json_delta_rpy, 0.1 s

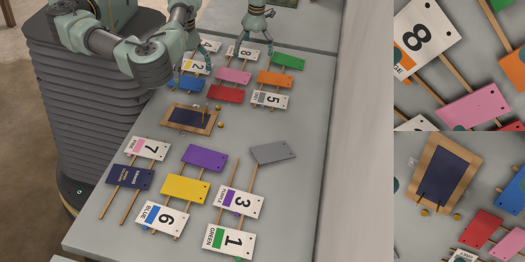R 360 -100 177, 0 0 -100, -1 100 0, 135, tips 0 -76 147, 66 38 147, -65 38 147. L 506 245 80, -1 0 -100, 100 -9 -1, 131, tips 0 75 147, 63 -37 147, -63 -37 147. Base. Camera 717 -1149 968, -21 69 -69, 95 30 2

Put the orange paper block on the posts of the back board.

{"right": {"position": {"x": -2.9, "y": -19.6, "z": -13.0}, "rotation": {"roll": 0.1, "pitch": 0.0, "yaw": 0.3}, "grip": 0.96}, "left": {"position": {"x": 12.4, "y": -9.6, "z": -4.0}, "rotation": {"roll": 0.1, "pitch": 0.0, "yaw": 11.0}, "grip": 0.96}}
